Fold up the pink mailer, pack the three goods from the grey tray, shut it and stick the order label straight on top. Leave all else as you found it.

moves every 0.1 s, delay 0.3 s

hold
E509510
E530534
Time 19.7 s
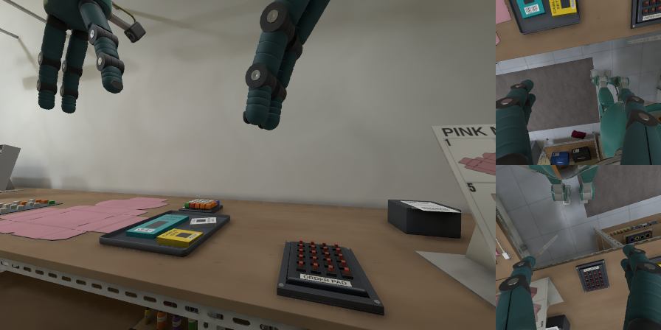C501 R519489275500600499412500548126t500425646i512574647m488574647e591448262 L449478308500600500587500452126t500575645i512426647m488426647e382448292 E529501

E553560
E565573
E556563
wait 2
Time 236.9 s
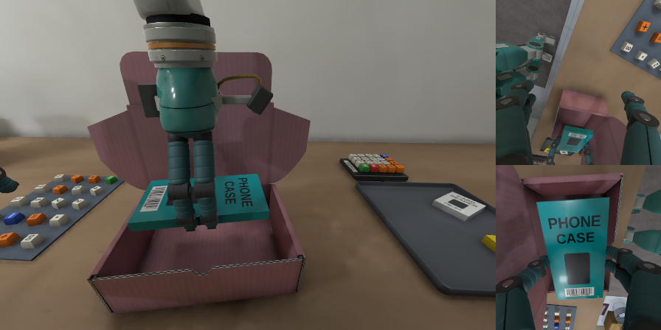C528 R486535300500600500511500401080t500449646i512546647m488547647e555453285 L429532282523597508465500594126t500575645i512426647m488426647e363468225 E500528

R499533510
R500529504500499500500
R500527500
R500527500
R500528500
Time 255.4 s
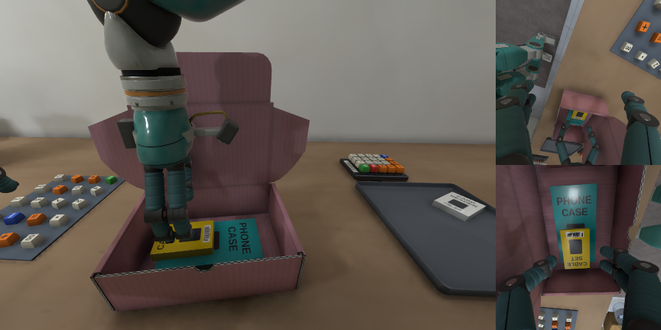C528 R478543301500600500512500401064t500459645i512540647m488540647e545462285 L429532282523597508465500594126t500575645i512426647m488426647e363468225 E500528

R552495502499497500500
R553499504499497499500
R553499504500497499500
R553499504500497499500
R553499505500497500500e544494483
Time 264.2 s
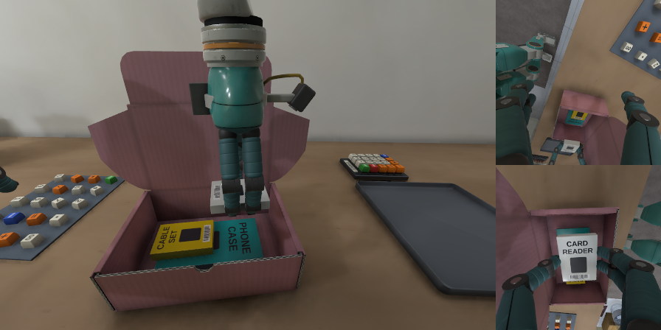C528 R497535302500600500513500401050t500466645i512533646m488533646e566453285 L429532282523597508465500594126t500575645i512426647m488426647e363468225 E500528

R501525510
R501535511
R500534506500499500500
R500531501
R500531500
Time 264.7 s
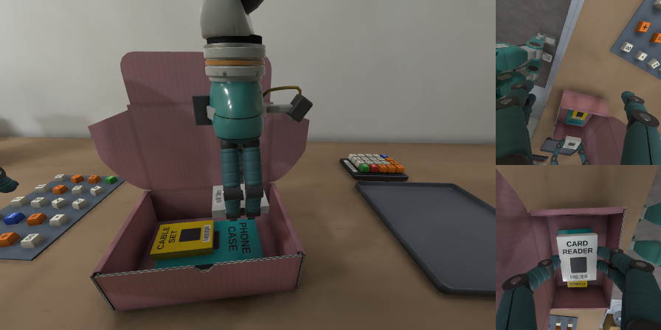C528 R497540304500600500512500401050t500466645i512533646m488533646e565457286 L428532282523597508465500594126t500575645i512426647m488426647e363468225 E500528

R500525500
hold
R500502500
hold
hold
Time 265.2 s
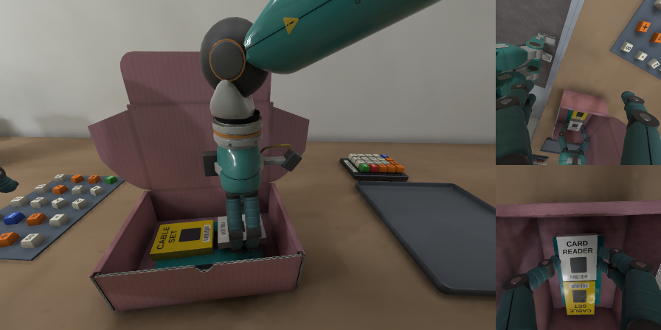C528 R497557306500600500513500401050t500466645i512533646m488533646e562468287 L429532282523597508465500594126t500575645i512426647m488426647e363468225 E500528

R500501500
R500503500
R500504500
R500505500
R500505500
R500498500
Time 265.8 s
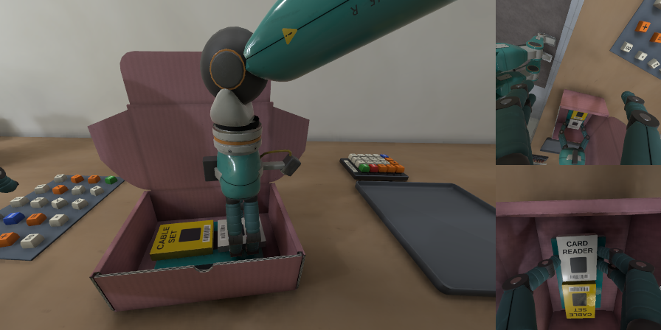C528 R497558306500600500513500401050t500466645i512533646m488533646e562468287 L429532282523597508465500594126t500575645i512426647m488426647e363468225 E500528

R500496500
R500497500
hold
hold
hold
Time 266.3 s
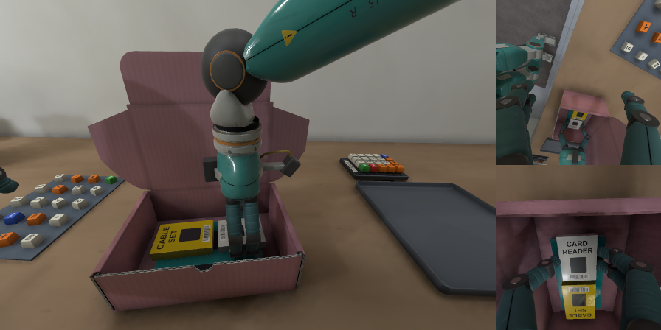C528 R497558306500600500513500401050t500466645i512533646m488533646e562468287 L429532282523597508465501594126t500575645i512426647m488426647e363468225 E500528

R500498500t500506499i500495499m500496499
R500497500t500501500i500499500m500499500
Rt500499500i500501500m500501500
Rt500498500i500503500m500502500
Rt500497500i500504500m500504500
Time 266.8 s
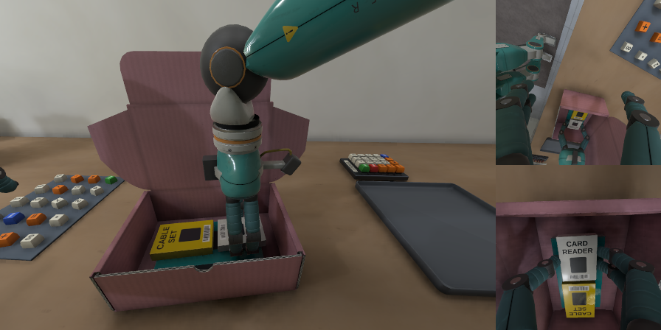C528 R497557306500600501513501401051t500466645i512533646m488533646e562468287 L429532282523597508465500594126t500575645i512426647m488426647e363468225 E500528

Rt500497500i500504500m500504500
Rt500497500
hold
hold
hold
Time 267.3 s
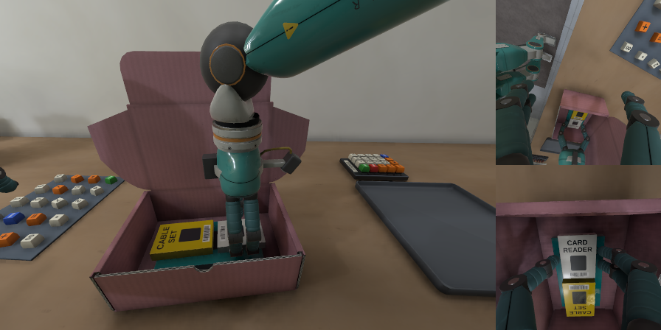C528 R497557306500600500513501401059t500461645i512538646m488538646e562467287 L429532282523597508465500594126t500575645i512426647m488426647e363468225 E500528

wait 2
R500481500 L502491505495488499500t500493500i500506500m500506500
R502462499 L504485510489476497500t500487500i500512500m500512500
R512454495 L505486511486472496500t500488500i500512500m500511500
R524459489499499500500t500503500i500497500m500497500 L505490510486472496500t500491500i500511500m500510500
R529466490500492501500t500504500 L506489511486472497500t500493500i500511500m500511500
R529475493502484502500t500503500 L506489511485472497500t500495500i500511500m500511500
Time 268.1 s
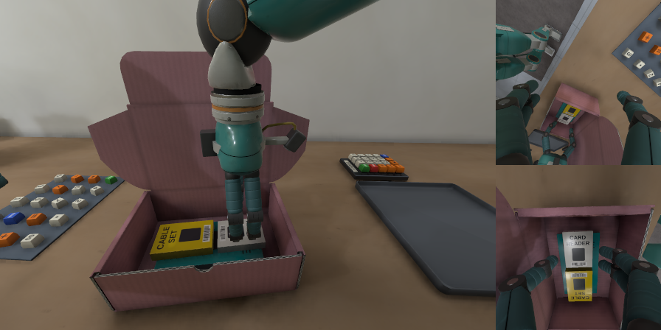C528 R497549306500600501513501401061t500460645i512538646m488538646e564462287 L429528284524597505449508586119t500568646i512433647m488433647e363469228 E500528

R526483498503476503500t500503500i500498500m500498500 L505490511485472496500t500495500i500511500m500510500
R524488501504471504500t500499500i500499500m500499500 L504490511486472496500t500494500i500511500m500511500
R523491502504469504500t500499500 L504490510486472497500t500493500i500511500m500511500
R524491503505468504500t500499500 L504489510486472497500t500492500i500512500m500511500
R524492504505468504500 L505489510486472497500t500491500i500512500m500511500
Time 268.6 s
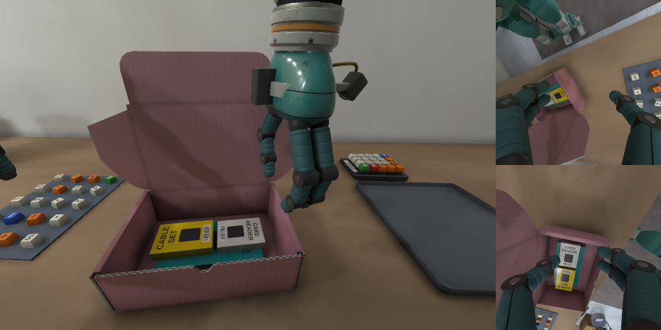C528 R511532302496600503535504406055t500464645i512536646m488536647e582451282 L432522290531595493415531543090t500556646i512450647m488449647e366473236 E500528

R524492503504468504500 L505490510486472496500t500491500i500512500m500512500
R523492504504468505500e529499482 L504490510486472496500t500491500i500511500m500512500
R524492504505468505500 L504490510486472497500t500491500i500505500m500506500
R524492504505468504500 L504490510485472497500t500489500i500504500m500505500
R523492503504469504500 L504490510486472496500t500488500
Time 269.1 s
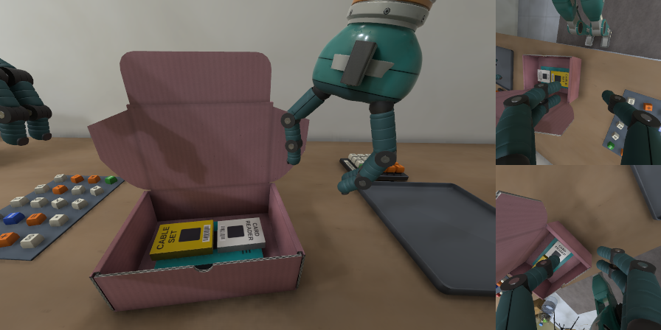C528 R525527304483598507583518447055t500463645i512535646m488535647e600451274 L435516296544589489411541480059t500543646i512468647m488467647e368473240 E500528

R519493503504473503500 L504491509488476497500t500498499i500504499m500504499
R514494503504477503500 L503492507490480498500t500496499i500505499m500506499
R512495503503479503500 L503493506491483498500i500501499m500501499e499483498
R510495504502482502500 L503495505493486498500t500493499i500502499m500502499e500466497
R507496503502486502500 L503495504494488499500t500499500i500497500m500498500e502459497
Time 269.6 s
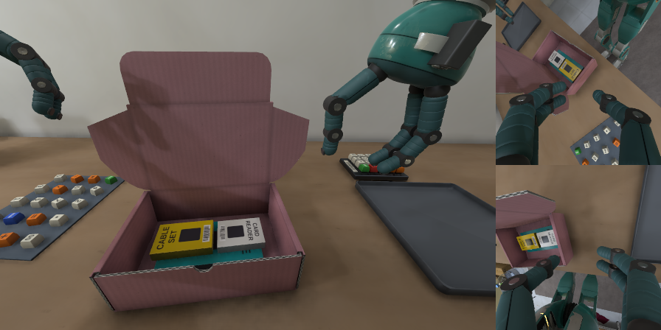C528 R536523306473596503596527499055t500463645i512535646m488535647e613452265 L438510301554583491436535432040t500531646i512475647m488474647e369471242 E500528

R504496503502488502500 L502495503495489499500t500499501i500498501e505460498
R504497502501489501500 L501497503495490499500t500500501m500498501e507463499
R503496503502488501500 L501497503495490499500e508465499
R502496504503488501500t500492500i500508500m500508500 L501497504494489499500e510467501
R499491507505489501500 L501496504494489499500e512468501
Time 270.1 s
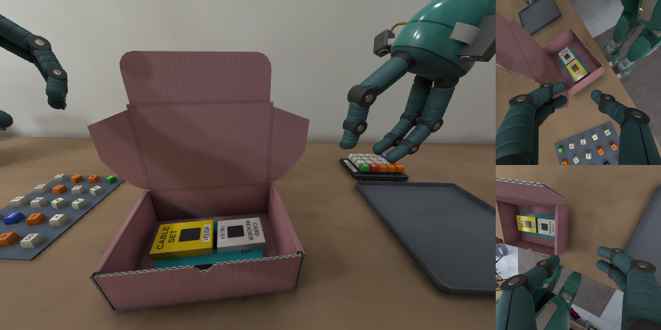C528 R540520307468595499591531526055t500463645i512535646m488535647e617454262 L439508303559581495455528415035t500528645i512475646m488475646e370455241 E500528

R497486511507490501500 L501495504494488499500e513468500
R496486511507490500500 L501496503494488499500e514470501
R495488511507490500500 L501497504494487500500e515472502
R487482516509489500500 L502496505492484499500e519469503
R477476522512488499500 L502496506491483498500e520472504
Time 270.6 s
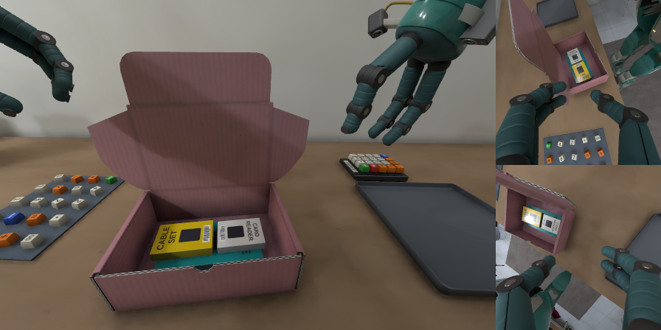C528 R540516311467594500582529549069t500456645i512543646m488542647e616454262 L440505305562578500477519404036t500527646i512474647m488474647e376438241 E500528

R476478520511490499500 L500498505494489499500e513483503
R486488511506495500500
hold
hold
R501499499
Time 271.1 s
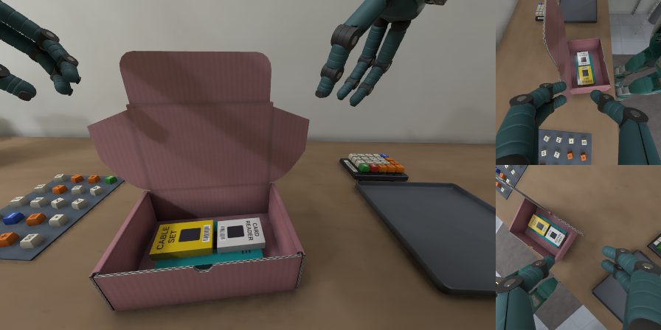C528 R531505320467594510571518568070t500456645i512543646m488543647e610450267 L441503308564577506500507400036t500527646i512474647m488474647e384423242 E500528

hold
hold
R500501502 L499500501
L500500502
R500500501 L500500501
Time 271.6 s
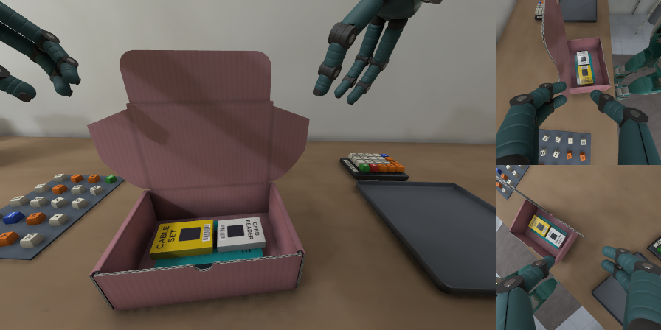C528 R531505320466594510571518568070t500456645i512543646m488543647e610450268 L441503308564577505500507400036t500527646i512474647m488474647e384423243 E500528

hold
hold
R491498507501499500500 L492499496512515502500e489510492
R482497515502499500500 L485498493523530505500e478521485
R478494518503498500500 L480497492527535506500e476524481
R480495516 L480498492527535506500e479524482
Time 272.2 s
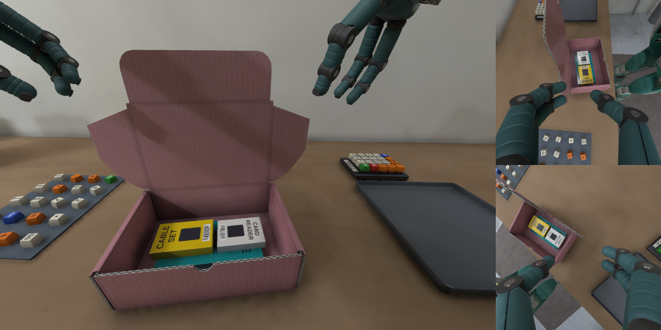C528 R531505321466594510571518568070t500456645i512543646m488543647e609451268 L441503308564577505500507400036t500527646i512474647m488474647e384423243 E500528

R488497510502499500500 L482498491527535507500
L484499491527535507500
L490500492525537506500
L494501494523538506500
R500501501 L496502495522539506500
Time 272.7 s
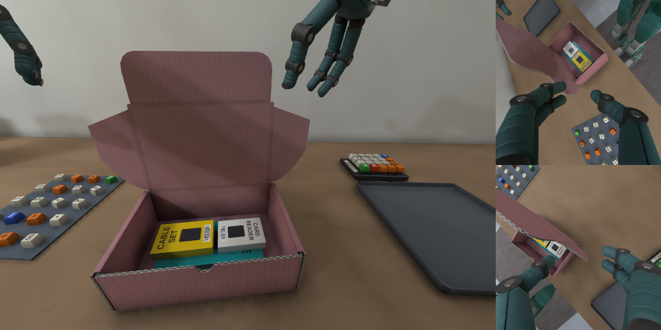C528 R522504328466593512569516570070t500456645i512543646m488543647e601451274 L431502304557582506443546432036t500527646i512474647m488474647e374434234 E500528

L496502495521539506500
L497503495521539506500
L497502494522539506500
L497502494522539505500e498500494
L497502494522539505500e498500493
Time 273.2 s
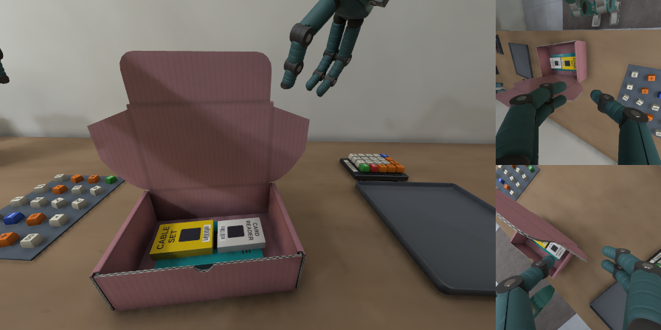C528 R522503328466593513569516571070t500456645i512543646m488543647e600451274 L427503301551586505414551508036t500527646i512474647m488474647e371437231 E500528

L498502496522539505500e498501495
L500502498521540504500
L500500500520541503500
L500499501520540502500
L500500500520540502500
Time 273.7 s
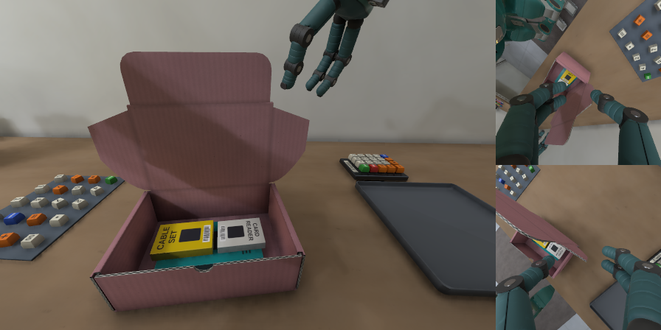C528 R522504328466593513569516571070t500456645i512543646m488543647e600451274 L426505298545589506444523579036t500527646i512474647m488474647e370438228 E500528

L500500500520541503500
L500500500520541503500
L501500501520540503500e501499501
L502500502521540502500
L505499505521540501500
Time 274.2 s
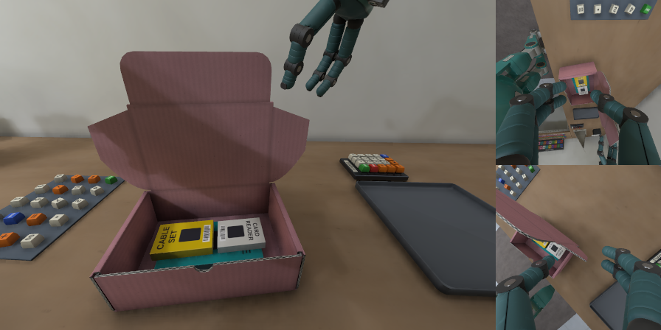C528 R522503328466593513569516571070t500456645i512543646m488543647e600451274 L426505298544589506515486598036t500527646i512474647m488474647e369440228 E500528

L506499507521539500500
L506499508522539499500
L506499508522539499500
L506499508522540499500e502501507
L507499508523540499500e503500508
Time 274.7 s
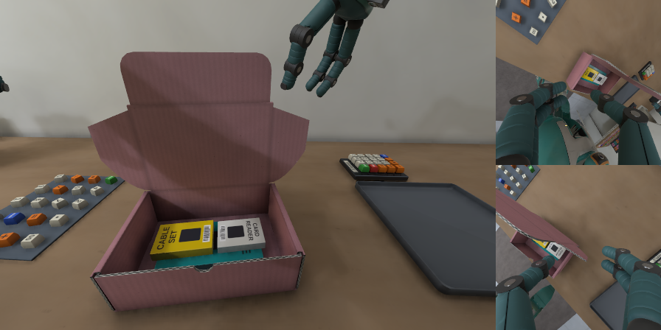C528 R522504328466593513569516571070t500456645i512543646m488543647e600451274 L427504300546589508575457551036t500527646i512474647m488474647e369441230 E500528

L508499508523539499500
L511499510522536499500
L514499514522532499500
L517500515522530498500
L519500515522529498500
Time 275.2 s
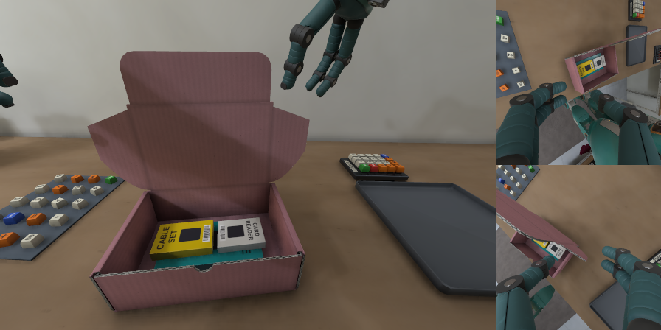C528 R522504328466593513569516571070t500456645i512543646m488543647e600451274 L431503304553585508582452469036t500527646i512474647m488474647e370442233 E500528

L519500514521529498500
L519500515521529498500e507505516
L518500515522529498500e508506517
L517500514521527498500e507507516
L511500508513516498500
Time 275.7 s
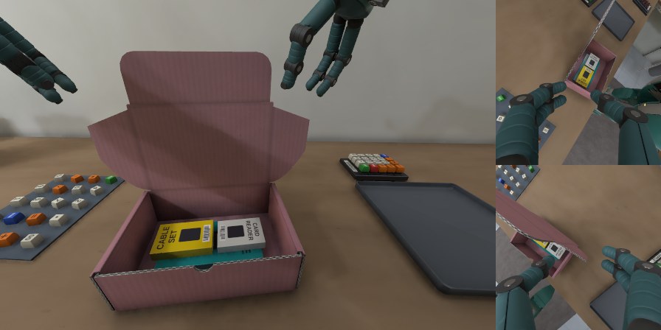C528 R522503328466593513569516571070t500456645i512543646m488543647e600451274 L439503311558581510552472419036t500527646i512474647m488474647e373445241 E500528

L504500503
R500498499500500500500 L500499500501501500500
hold
R500501500
hold
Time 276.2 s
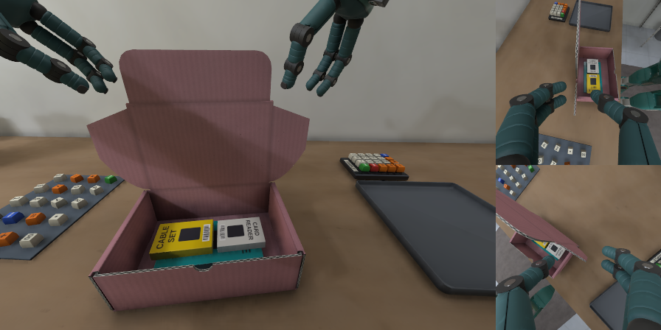C528 R522503328466593513569516571070t500456645i512543646m488543647e601451274 L447502318564576509513500401036t500527646i512474647m488474647e375448247 E500528

hold
hold
R492510500 L507508501t500497499i500502499m500502499
R485521500 L515516503t500490497i500507498m500507498
R482526500 L518520504t500496499i500503499m500503499
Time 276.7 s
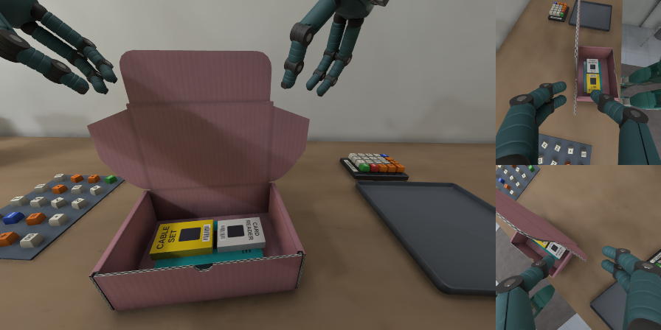C528 R522503328466593513569516571070t500456645i512543646m488543647e600451274 L447503317564576509513500401036t500527646i512474647m488474647e376448248 E500528

R483523501500501500500t500501500i500499500m500499500 L518518505t500491497i500507498m500508498
R487517500501504500500t500505500i500496500m500496500 L518519503t500500501i500500501m500500501
R492511499501508501500t500503500 L517518503t500495499i500504500m500504500
R497505499500511501500t500505500i500496500m500496500 L511511502t500500502i500501501m500502501
R499502499500512501500t500511498i500491499m500491499 Lt500499502i500503501m500503501
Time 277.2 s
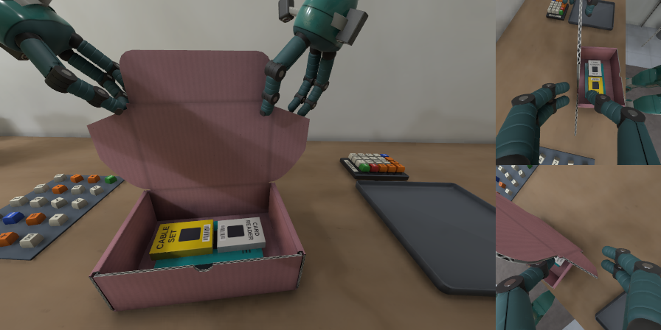C528 R514514328466593513570516569070t500456645i512543646m488543647e596455278 L455511319564576508513500401021t500519643i512480645m488480645e378451253 E500528

R500500499501513501500t500503500i500498500m500498500e501492497 Lt500499502i500503501m500503501
R500500499501512501500t500510498i500492499m500492499 Lt500497501i500504501m500504501
R500500500501507501500t500496501i500502501m500502501 Lt500495500i500505500m500505500
Lt500494500i500505500m500505500
R500501501t500493502 Lt500494500i500505500m500506500
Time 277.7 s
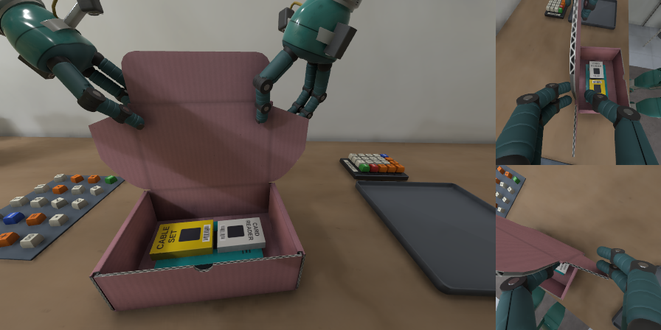C528 R513516328469593521583516553054t500464645i512535646m488535646e595455278 L459515320564576509513501401017t500517646i512483647m488483647e380453256 E500528

Rt500497501m500502500 Lt500495500i500505500m500505500
Rt500499500 L500499500500501500500t500495500i500505500m500506500
Rt500501500 Lt500495500i500506500m500506500
Lt500498499i500502499m500502499
R500500500500502500500t500501500 Lt500490495i500508496m500508496
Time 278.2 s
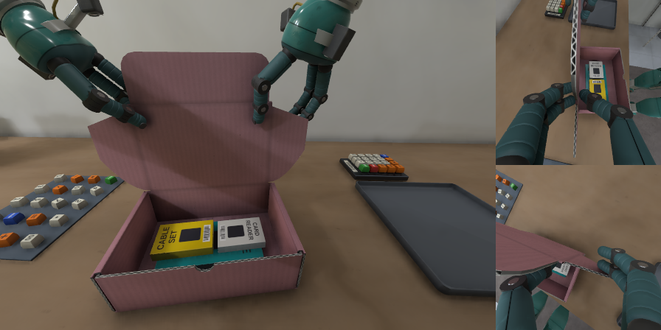C528 R513517328469592522585517550059t500461646i512537647m488537647e595454277 L459515320564576509513500401002t500509646i512489647m488490647e380453256 E500528

R500500497501508500500t500501499 Lt500483490i500513493m500513493
R501499494502515501500i500499500m500499500 Lt500479488i500516492m500516492
R501499493503518501500
R501499493503519501500t500501500m500499500 Li500516493m500516492
R500500494503519501500t500505500i500497500m500497500
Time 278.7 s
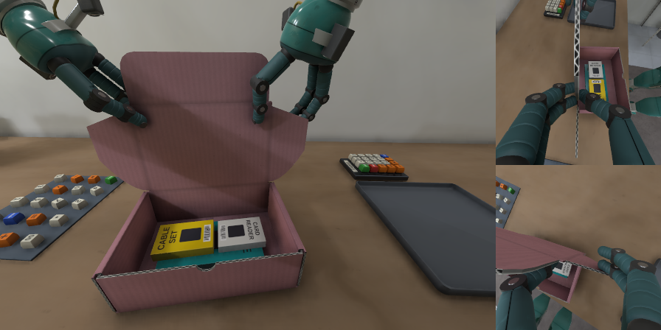C528 R513517328470592524587516546058t500461646i512537647m488537647e595453277 L459515320564576508512500401000t500507645i512492646m488493647e381453256 E500528

R500500494503519501500t500509499i500494499m500494499
R499499495501520502500t500515497i500489498m500489498
R499499495499520503500t500517496i500488497m500487497e492494503
R498500495499520503500t500512498i500491499m500489498 L500500499
R497499494498519503500t500505500m500492499
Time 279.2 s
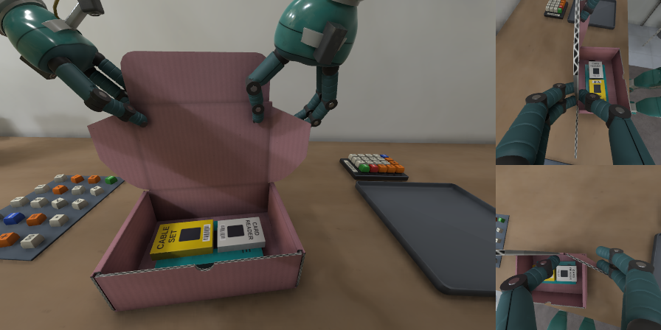C528 R513516324480590539598516512052t500465645i512533646m488535647e595450277 L459515320564576508512500401000t500507645i512492646m488493646e381453256 E500528

R498498495498517505500t500498502i500501501m500496500
R498498496497514508500t500493502i500506501m500500501
R499498497496509512500t500487503i500511502m500506501
R500497498495504516500t500490502i500507501m500502500
R502497498495503518500t500485502i500508501m500506500
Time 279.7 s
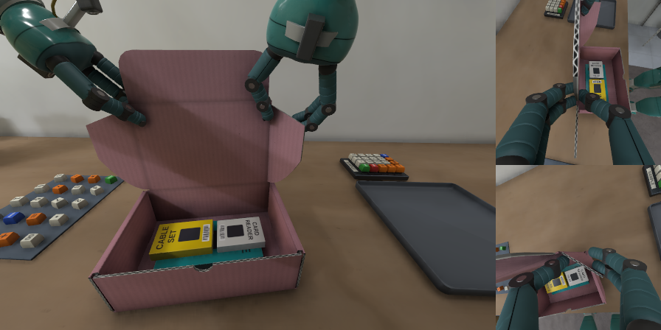C528 R513516321488590542595523478031t500478643i512523645m488528646e591448278 L458515320564576508512500401000t500507645i512492646m488493646e380453256 E500528

R502498499495502518500t500489501i500503500m500503500
R501498499494502518500t500486501i500505500m500506500
R501498499494502519500t500488500m500505500
R501498499494503519500t500489500i500503500m500505500
R501499499494503518500
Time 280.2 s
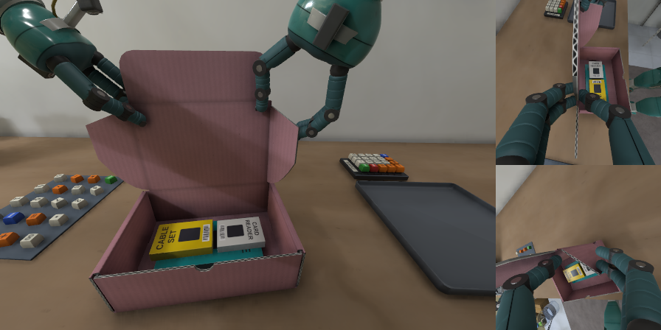C528 R513515320464586535582547468052t500466645i512534647m488535647e602454274 L458515320564576508512500401000t500507645i512492646m488493646e380453256 E500528

R501500499493502517500t500497500i500499500m500501500
R500501499492502516500t500508499i500495499m500494499
R500501500495502510500t500518498i500488498m500487498e507506494
R500500500t500526495i500483497m500479497
Rt500497501i500505501m500500501
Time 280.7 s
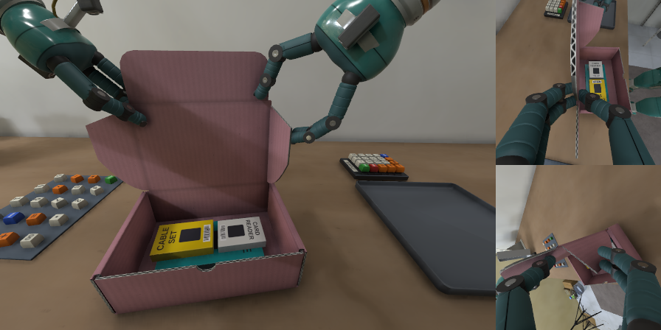C528 R513513320438574527562567459064t500457645i512536647m488540647e613462267 L459515320564576508512500401000t500507645i512492647m488493646e380453256 E500528

R499501499499500500500m500506501
Rm500510501
Rm500507500
Rt500495500
R500499500t500495500 L500500500
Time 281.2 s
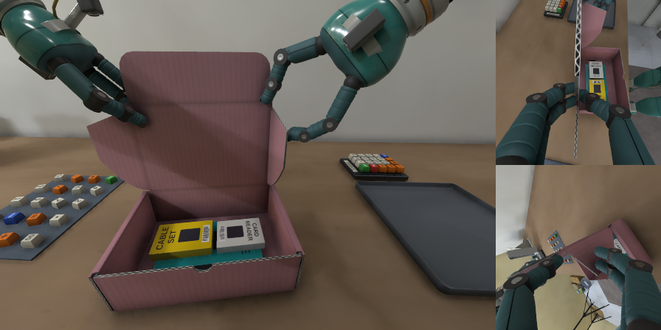C528 R513514319434571525557569455051t500466645i512534647m488535647e615464266 L459515320564576508512500401000t500507645i512492646m488493646e381453256 E500528

R500496500501500500500t500495500
R500494499501501502500m500499500
R500496499497502508500t500500501i500499500m500499500
R502500499494503514500t500507499i500495499m500494499
R504502500495505517500t500516497i500489498m500488499
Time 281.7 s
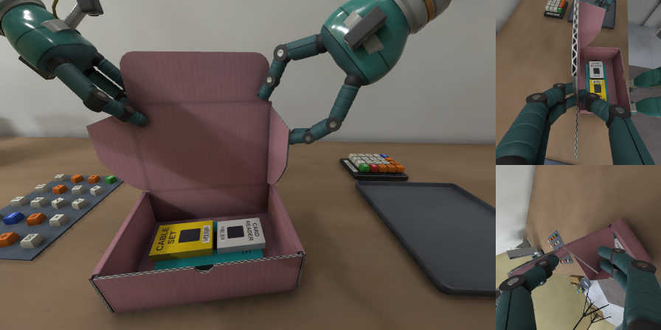C528 R513513319434571526557569456060t500461645i512537647m488541647e615463266 L459515320564576508512500401000t500507645i512492647m488493646e380453256 E500528

R505501501496507518500t500523494i500483496m500481497
R505501500497507518500t500496501i500503501m500496501
R504502500497507517500t500487503i500510502m500503501
R503502502496506514500i500512502m500507502
R502502503494505511500t500495501i500504500m500504501
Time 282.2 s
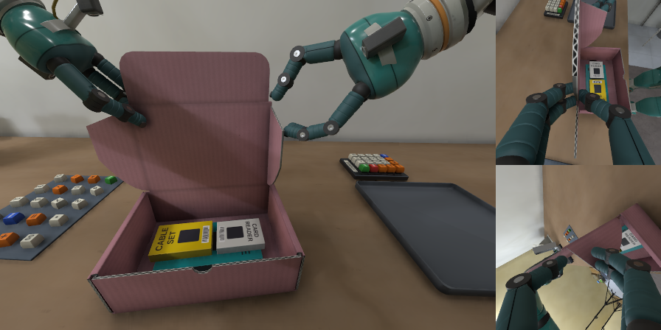C528 R514512319420553527533578446032t500478642i512524644m488530645e620471260 L458515320564576508512500401000t500507645i512492646m488493646e380453256 E500528

R501501505491502506500t500495500i500505500m500508501
R500501506489500502500t500495500m500508500
R498500506489500501500t500494500i500506500m500510500
R498500506489500500500
R498500506489498499500t500495500i500505500m500508499
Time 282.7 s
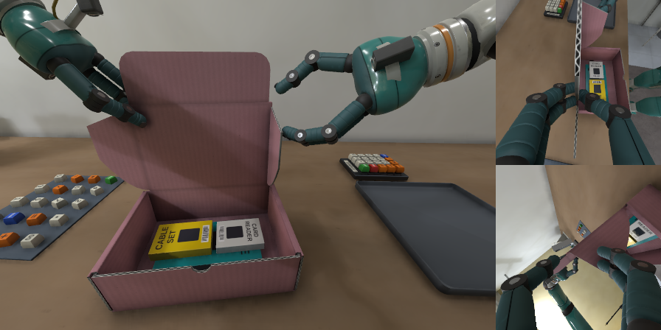C528 R516512321413540529513575435058t500462646i512537647m488538647e623481255 L458515320564576508512500401000t500507645i512492646m488493646e380453256 E500528

R496501505489496498500i500504500m500506499
R492502503490492495500
R488503502491488492500
R486503501492486491500m500499500
R487504500493488492500t500503500i500497500m500496501
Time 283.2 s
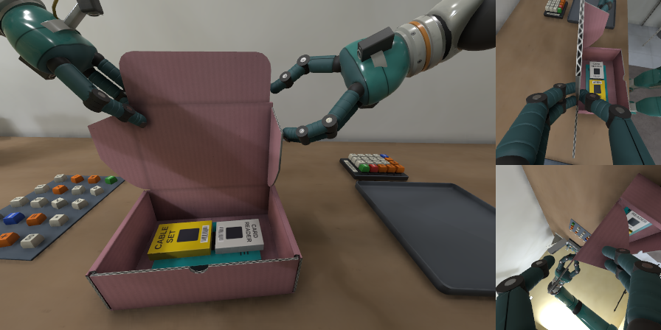C528 R514512324413546515518560422074t500455646i512543647m488549646e619481261 L459515320564576508512501401000t500507645i512492646m488493646e380453256 E500528

R491504499495494496500m500494501
R494503498497501500500t500504500i500495500m500494501
R496502498497504503500t500504500i500496500m500495500
R496502498497504503500t500504500i500495500m500500499
R495502498498504503500t500505500i500496500m500501500
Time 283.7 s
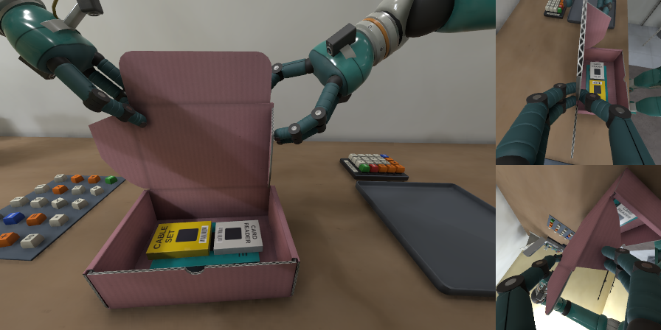C528 R509514323418556493539547421070t500457646i512542647m488547647e607479271 L459515320564576508512501401000t500507645i512493646m488492646e381453256 E500528

R495502498498504503500t500503500i500498500m500497501
R496503499498504503500t500504499i500497499m500495500
R495502499498504503500i500497500m500495500
R495502500497505502500
R495502500496505501500
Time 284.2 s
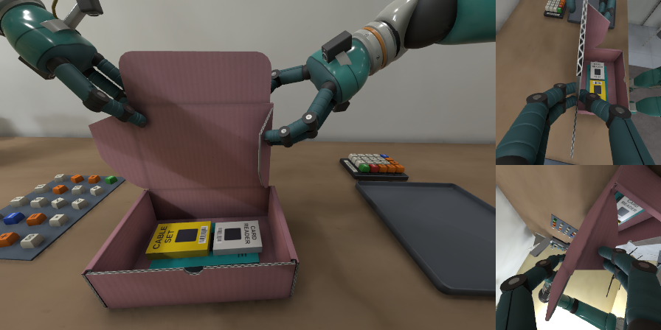C528 R506515322415552496531545416061t500462646i512537646m488545647e608482270 L458515320564576508512501401000t500507645i512493646m488492646e380453256 E500528

R495502501495505501500
R494502501495505501500t500504500i500494500m500495500
R494501501496505501500
R494501502495505501500t500505500m500495500
R495501503493504500500t500504500i500495500m500495500
